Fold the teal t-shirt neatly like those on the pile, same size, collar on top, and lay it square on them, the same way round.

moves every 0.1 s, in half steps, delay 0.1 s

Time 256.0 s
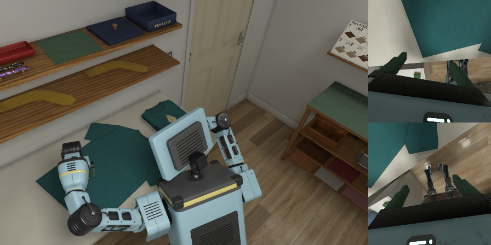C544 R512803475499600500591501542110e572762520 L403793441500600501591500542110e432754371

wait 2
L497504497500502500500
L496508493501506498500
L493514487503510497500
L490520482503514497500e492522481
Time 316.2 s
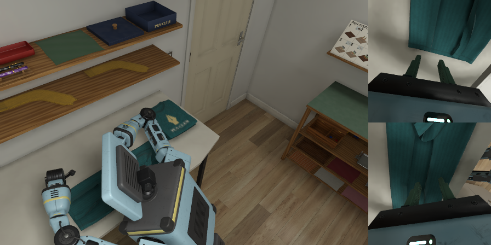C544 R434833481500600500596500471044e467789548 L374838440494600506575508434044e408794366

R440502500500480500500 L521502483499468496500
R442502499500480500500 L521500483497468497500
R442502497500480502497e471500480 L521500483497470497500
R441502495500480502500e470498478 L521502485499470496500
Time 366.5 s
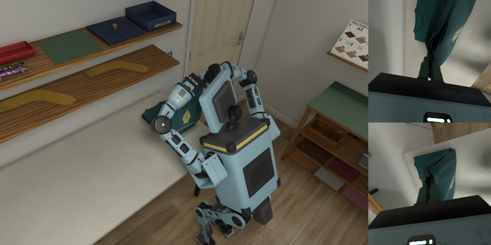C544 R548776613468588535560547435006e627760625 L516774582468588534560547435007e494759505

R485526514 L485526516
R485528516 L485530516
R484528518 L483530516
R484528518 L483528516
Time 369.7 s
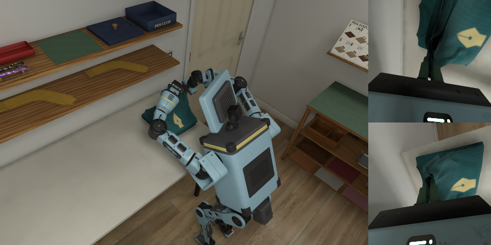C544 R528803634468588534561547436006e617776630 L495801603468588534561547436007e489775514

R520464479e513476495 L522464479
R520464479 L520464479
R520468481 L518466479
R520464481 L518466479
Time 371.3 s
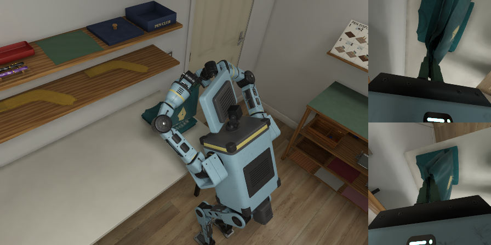C544 R545774615468589533561546435006e625760624 L513773585468589534561546435007e495759507

R532494470498502499500 L530494468497500497500
R534496468498502499500 L533496466
R532498468497500497500 L531498466498502499500
R520500479 L520498479498500499500
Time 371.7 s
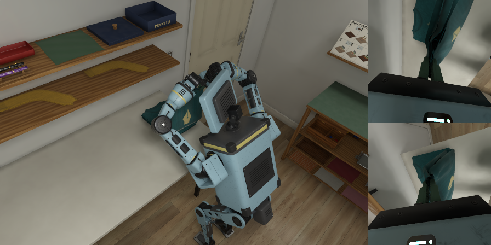C544 R552774608469590532561544434006e628759625 L520772577469589533561545435007e494757504

R506500492 L506500492498500499500
hold
hold
hold
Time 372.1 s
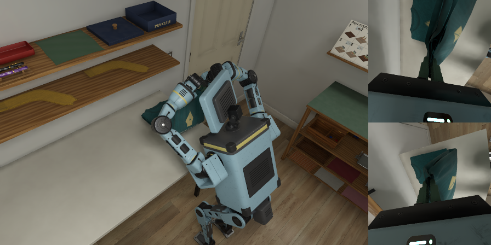C544 R553774607470590532561544434006e628759624 L520772576470590532562544434007e494757504

hold
hold
hold
hold
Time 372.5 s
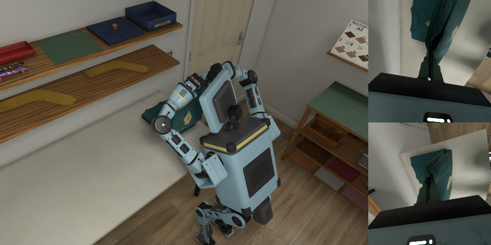C544 R553774607470590532561544434006e628759624 L520772576470590532562544435007e494757504

hold
hold
hold
hold
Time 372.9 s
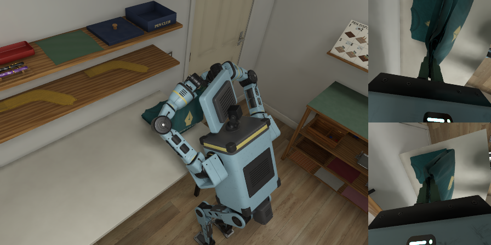C544 R553774607470590532561544434006e628759624 L520772576470590532562544435007e494757504

hold
R500516500 L500514500
R500532500 L500530502e493508496
R500536502e506512509 L500536502
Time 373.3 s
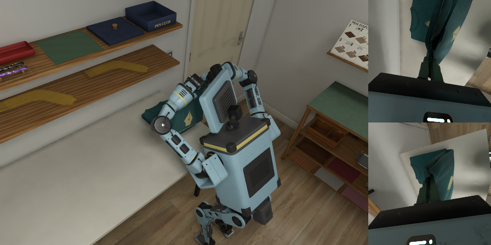C544 R553777607470590532561544434006e629760626 L520775577470590532561544434007e493758504

R500530502e508510508 L500530500
R500522502e506508507 L500524500
R499520502 L499520502
R492514508 L492516510
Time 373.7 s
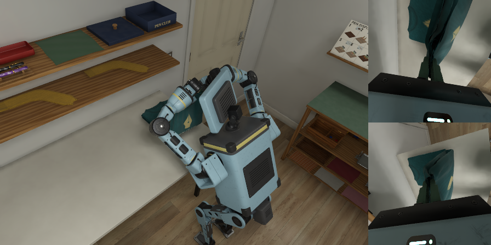C544 R553783608470590532561544434006e630762627 L520781577470590532561544435007e492761504

R485510516 L484512518
R480508521 L480508521
R477506524 L478504521
R478504521 L478502521
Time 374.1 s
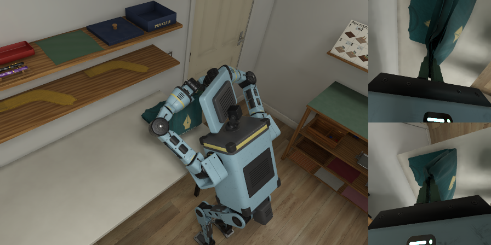C544 R549785612470590532561544434006e628764628 L516783581470590532562544435007e491763505

R480502521 L478502521
R480500521 L480502521502500501500
R478500521500500502500 L480500521
R478500521 L480500521
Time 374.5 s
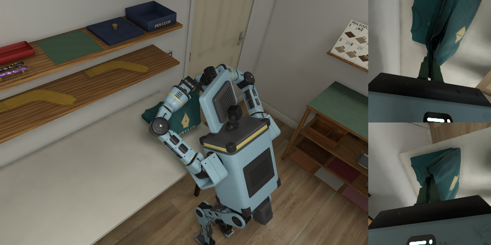C544 R544785617470590532561544434006e625765628 L512783586470590533562545435007e491764507

R480502521 L480502521500502502500
R480502521502500501500 L478502521
R480502521 L478502521
R480504521 L480504521502500501500
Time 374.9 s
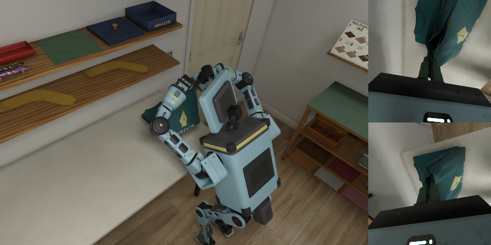C544 R540785621469589533561545435006e623766627 L507784591469589533561545435007e492765510

R480506521500502502500 L482506521e503500505
R480506519 L482506521
R480508519 L482506519500502502500
R480508519 L480510519
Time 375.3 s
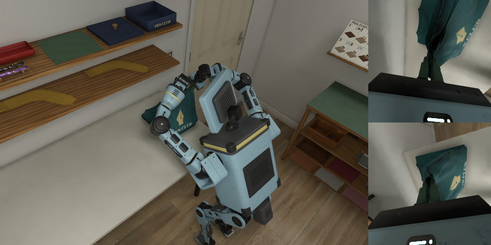C544 R536787626469589533561546435006e621768627 L503785595469589534561546435007e492766511

R482510521500500502500 L480510521500500502500
R482510521 L480510521
R482510519 L484510518
R488506511 L490506511502500501500
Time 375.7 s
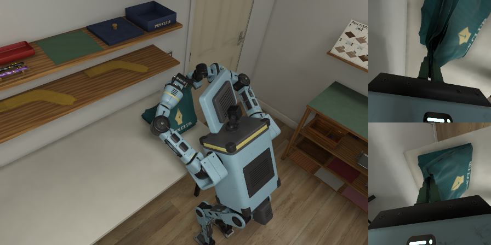C544 R532789630468589533560546435006e618769627 L499788600468589534561546435007e493768514

R497502503 L495502503
hold
hold
hold
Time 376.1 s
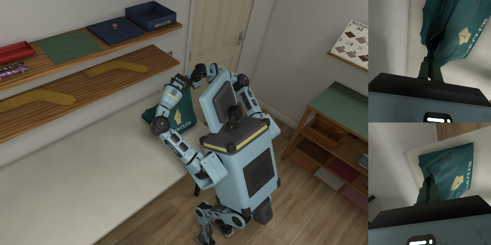C544 R531790631468589533560546435006e618770627 L498788600468588534561547436007e492768514

hold
R500500500
hold
L502498500
R505490495 L505490495
R510480489502500500500 L510480489
R513474487 L513474487500502500500
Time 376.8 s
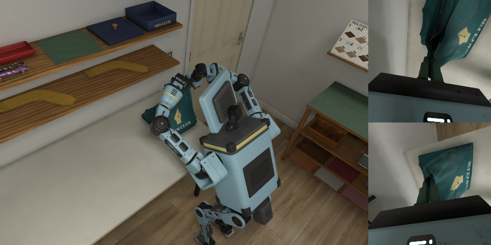C544 R532788630468588534561547435006e618768627 L499786599468588534561547436007e493767513

R515476484 L515474486
R515478486 L515478486
R515480486 L515480484498500500500
R515480484 L515482484
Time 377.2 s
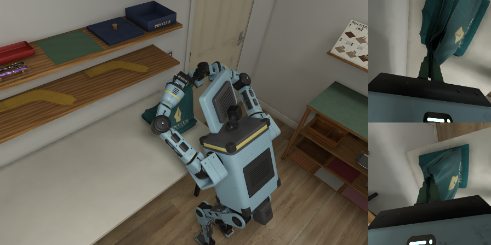C544 R535783627468588534561547436006e620766626 L503781596468588534560547436007e493765512

R515482484 L515482484
R515484484 L515484484e504484489
R515488484 L515488484
R517490484 L516490482
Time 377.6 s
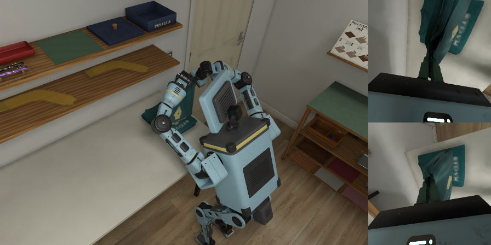C544 R538779623468588534561547436006e622764625 L506778592468588534560547436007e494762510

R517492484 L516492482498502499500
R518492481e514488499 L518492481
R520494481 L520494481
R520494481 L520494479500500498500
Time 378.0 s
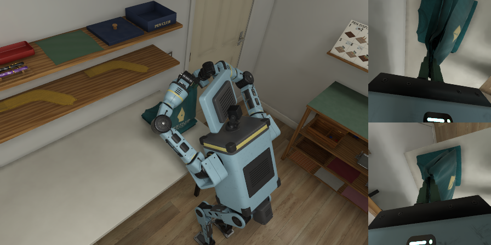C544 R542778619468588534560547436006e624762625 L510776588468589534560546435007e494761508

R520496479498500499500 L520496479
R520496479 L520494479498500499500
R520496479498500499500 L520496479
R522496479 L520496479498500499500
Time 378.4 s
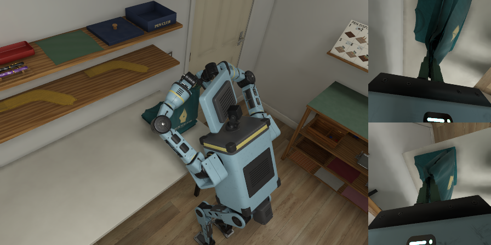C544 R547777614468589533561546435006e626761625 L514775584469589533561545435007e494760507

R520498481500502498500 L520498479
R520500479499502496500 L520500479498500499500
R520502479497500497500 L520502479497502497500
R520508479497500497500 L520508479497502497500
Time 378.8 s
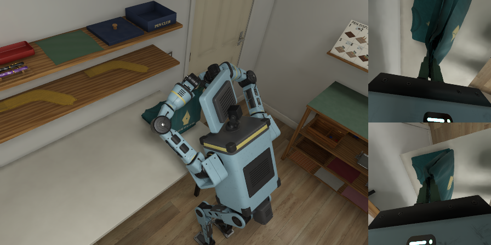C544 R551777610470590532562544435006e628760625 L518775579471590532562543434007e493759505

R520514481495500497500 L520514479495500497500
R515516484 L515516484e498498492
R510518489498500499500 L510516489497500497500
R507522494497500497500 L507520494
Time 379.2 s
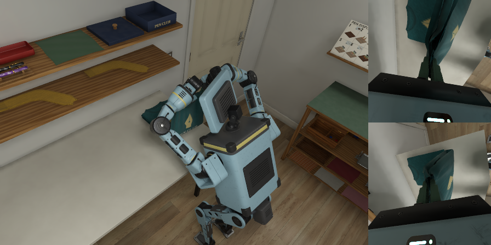C544 R554780606471591530562542434006e629761626 L522778575472592529563540433007e493759504

R503524497 L503526497498502499500
R500528500 L502530500
R500530500498502499500 L502530500498500499500
R502520500 L500518498
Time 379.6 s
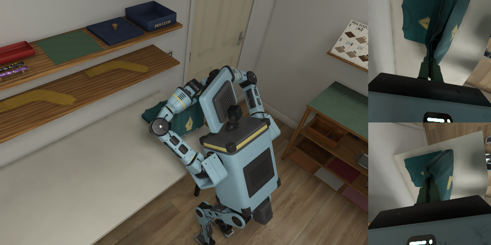C544 R555786606473592529563540433006e629764628 L522785575473592528563539433007e491762504

L500506498
hold
hold
hold
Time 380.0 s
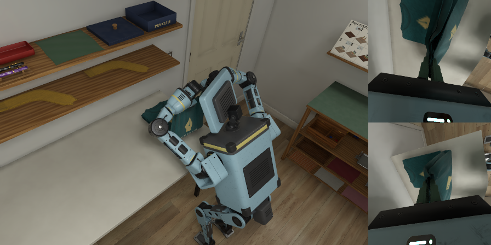C544 R555787606473592529563539433006e629765628 L522785575473592528563538433007e490763504

hold
hold
L500500500
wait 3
R492506508502500501500 L492506508502502501500
R481512517 L483512516505500503500
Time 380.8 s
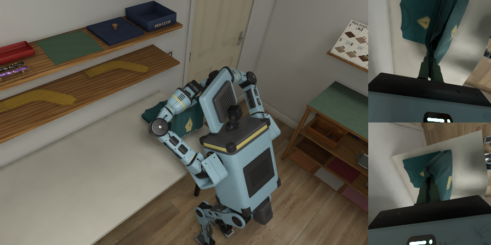C544 R554787606473592529563540433006e629765629 L522786576473592529563539433007e490763504

R478518520502500501500 L478516521505500503500
R482518519503500503500e501506504 L480518521
R484518518 L482520519503500503500
R484518518 L485518516
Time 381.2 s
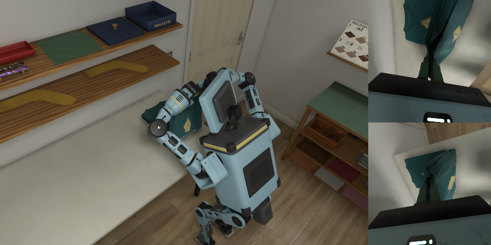C544 R550791611471591531562542434006e628767629 L517790580471591531562542434007e489766505

R482520519500500502500 L483518516502502501500
R482520519503500503500 L482520519502502501500
R484520518 L484520518
R484518518 L484518518500500502500
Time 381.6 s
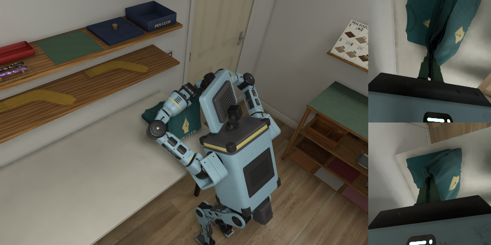C544 R546796615470590532562544435006e627770631 L513794584471590533561544434007e488769506

R482518519 L484518518
R482518519 L484520518e499506502
R482518519500500502500 L482518519
R483518516 L482516519502502501500
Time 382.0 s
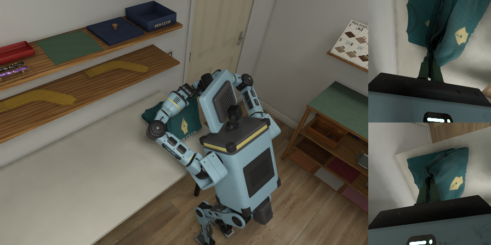C544 R542800619469590532562544435006e626772631 L510798588470590532562544435007e487771507

R484518518 L484518518
R482518519 L481520517500500502500
R481518517500500502500 L482518519
R482518519 L484518518
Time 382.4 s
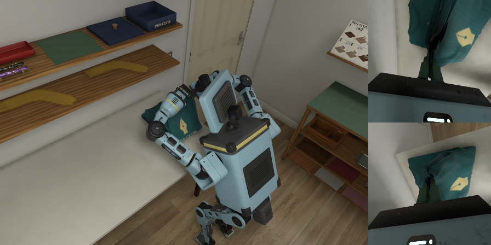C544 R538804623469589533562545435006e624775632 L506802592469589533561545435007e487774509

R484518518 L484518518
R483518516 L482518519
R484518518 L484518518
R482518519 L484520518
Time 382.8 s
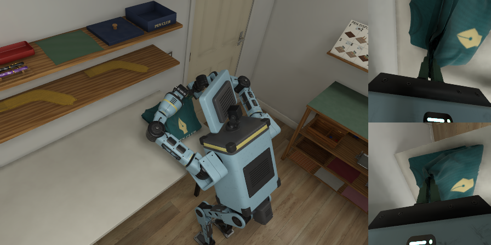C544 R535808627469589533561545435006e622778632 L502806596469589533561545435007e486777511

R482518519 L484520518
R484518518 L483518516
R484520518500502498500 L483518516
R483520516 L482520519
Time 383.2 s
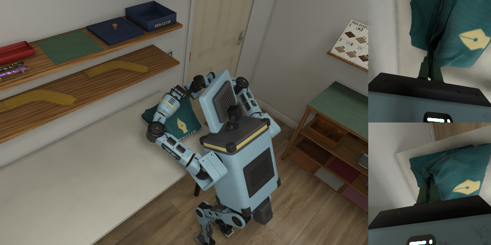C544 R531812631470589533561545435006e620780632 L498810600469589533561545435007e486779513

R481518517 L482520519
R482518519 L484518518
R484518518498500500500 L486518518498502499500e504504509
R485518516 L485518516
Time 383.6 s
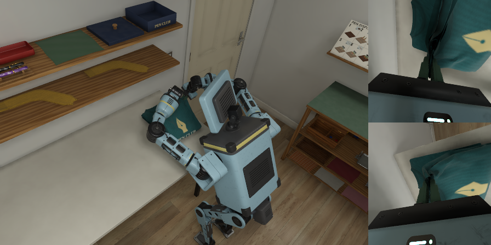C544 R527816635470590532562544435006e617783632 L495815604470590532561544434007e487782515

R490510511 L490510511500500500500
hold
hold
hold
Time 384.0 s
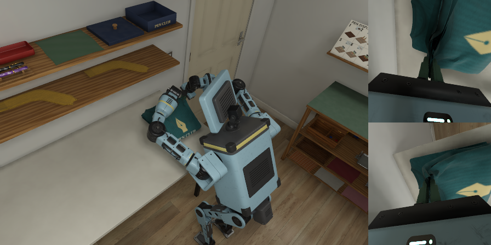C544 R526818636470590532562544435006e616784632 L493816606470590532561544434007e487782516

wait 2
R502500500
R503500497 L501500498 B501500500
R503500497 L503500495 B503500500
R503500497 L505500495 B504500500
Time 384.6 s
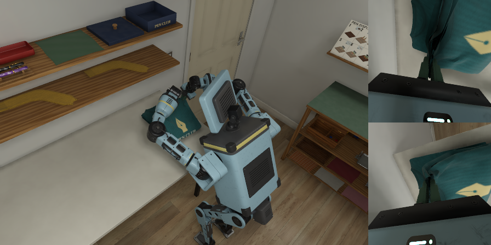C544 R526818636470590532562544435006e616784632 L494816605470590532561544435007e487782516

R505500495 L505500497 B504500501
R508500492 L509500494 B505500501
R510500491 L510498491 B506500500
R508500492 L510500491 B506500500
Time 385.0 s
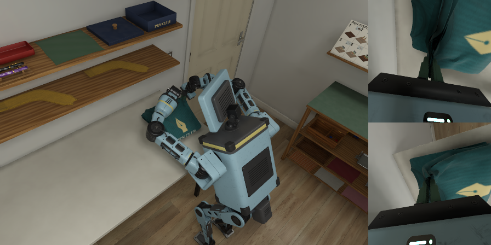C544 R526818636470590532562544435006e616783635 L493816605470590532562544435007e485782516

R510500491 L510500491 B507500501
R512500489 L512500489 B508500501
R514500489e511490502 L512500489 B509500501
R513500487 L512500489 B509500500
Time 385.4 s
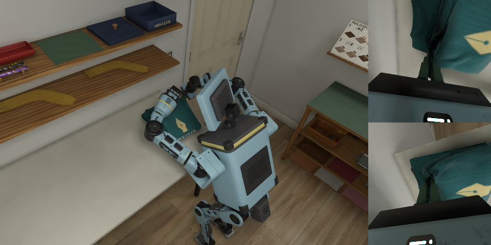C544 R526818636470590532562544435006e615783638 L494816605470590532562544435007e482782517

R513500487 L513500487 B509500500
R515500486 L515500486 B510500501
R515498486 L517500486500502500500 B510500501
R516500488 L515500486 B510500501
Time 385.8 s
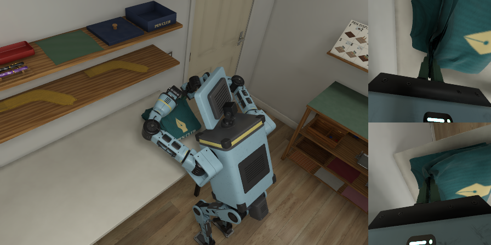C544 R526818636469590532562544435006e614782641 L494816605470590532562544435007e478782519

R517502486500502500500 L515500486 B511501501
R517500484 L517500486 B511501501
R515500486 L515502484 B511500501
R515500486 L515500484 B510500501
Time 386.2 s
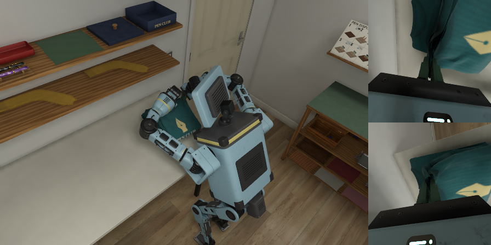C544 R526818636469590532562544435006e613782645 L493816605470590533561544435007e474781520

R518500488 L515498486e501490494 B510500500
R515500486 L515500486498502499500 B510500500
R515500486 L513500487 B510500501
R513500487 L514500489 B510500501
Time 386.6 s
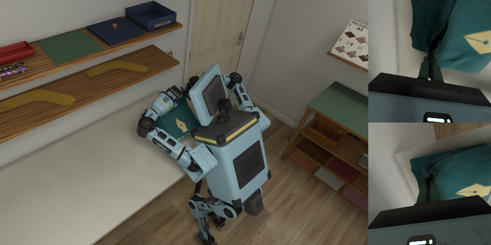C544 R526818636469590532562544435006e612782649 L494816605470590532561544434007e471780522

R513498487 L514500489 B509500501
R514498489 L514500489 B508500501
R512500491 L512498489 B508500501
R510500491 L510498489 B507500500
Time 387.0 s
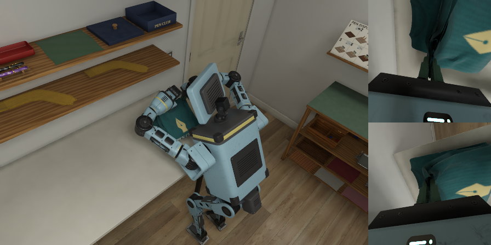C544 R526818636469590532562544435006e610781652 L493816605470590532562543434007e468780524

R508500492 L508500492 B506500500
R508500492500502500500 L508500492 B506500500
R508500492 L509500494 B505500501
R505500495 L505500495 B504500501
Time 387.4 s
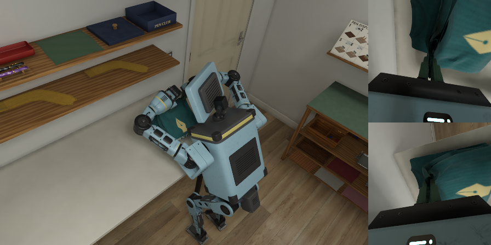C544 R526818636469590532562544435006e609781654 L493816605470590532562544434007e466780525

R505500497 L503500497 B503500500
L503498497
R502500500
hold
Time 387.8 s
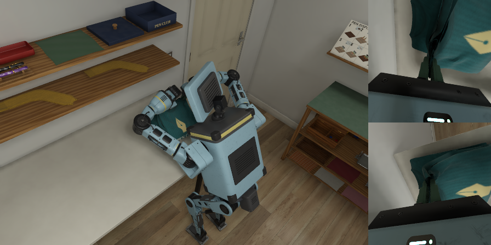C544 R526818636470590532562544435006e609781655 L493816606470590532562543434007e466779526

hold
hold
hold
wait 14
R493506506498500499500 L493508506498500499500
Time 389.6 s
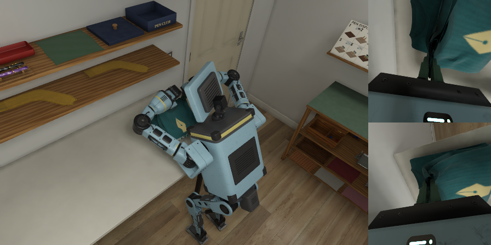C544 R526818636470590532562544435006e609781655 L494816605470590532562543434007e466779526

R487514513497500497500 L487514513
R483518516497500497500 L483518516497500497500
R483516516497500497500 L485516516
R485516514495500497500 L485516516498502499500
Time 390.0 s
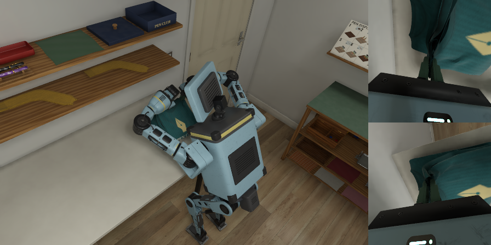C544 R523821639472591530563541434006e607783655 L490819609472591530563541434007e466782527

R485516516 L485516516495502497500
R485516516497502497500 L485518516
R485516516497500497500 L485518514498500499500
R485518514495500497500 L485518514497500497500
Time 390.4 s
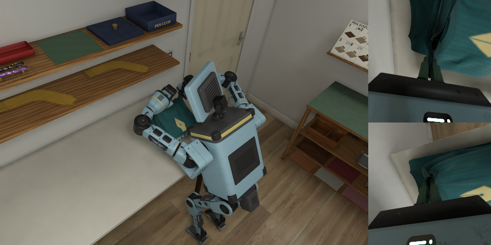C544 R520825643474593528564538433006e604785655 L487823612474593527563538433007e466784529

R485518516495500497500 L485516514497500497500
R485516516497500497500 L485516516497500497500
R485516516497502497500 L485516516497500497500
R485516514495502497500 L487518515495500497500
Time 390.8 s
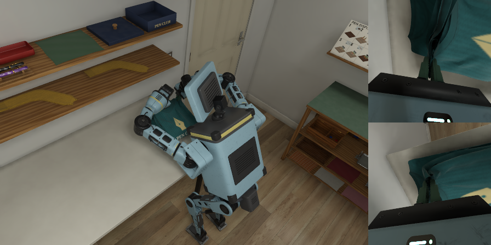C544 R517829646477594525565534432006e602788654 L484827615477594525565534432007e466787531

R485516514495500495500 L485516514495500495500
R487516513495500495500 L485516514495500495500
R487518513493500496500 L485516516495502495500
R487518513493500496500 L487518515495502495500
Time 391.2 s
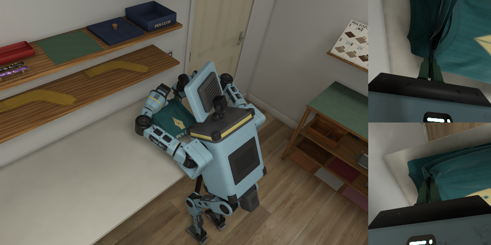C544 R513832649480596521566528430006e598790654 L481831618480596521566529430007e468790534

R485516516495500495500 L487518515495500495500
R485516516495500495500 L487518513493500496500
R487518513495500495500 L487518513493500496500
R487518513495500495500 L485518514495500495500
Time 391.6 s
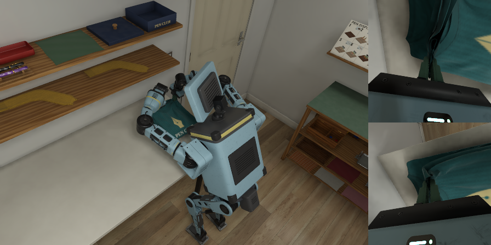C544 R510836652484597516567523429006e595792652 L478835622484597516567523429007e469792538

R485518516495502495500 L485518514495500495500e510502516
R485518516494502493500 L487516515494500493500
R487518515494500493500 L487516515494500493500
R487518513492500494500 L487518513492500494500
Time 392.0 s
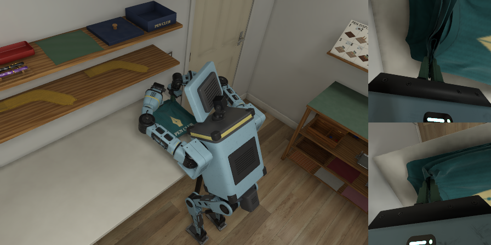C544 R507840656489599512568516428006e590794650 L475838625489599512568516428007e472793542

R487518513492500494500 L487518513493500496500
R486518511494500493500 L487520513493500496500
R489518513495500495500 L486518511495500495500
R492512508 L492510508497500497500
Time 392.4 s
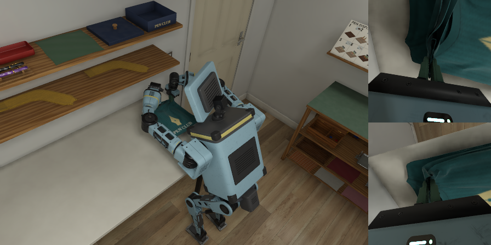C544 R505844658494600507569509428006e584796647 L472842628493600507568510428007e476796547

hold
hold
hold
hold
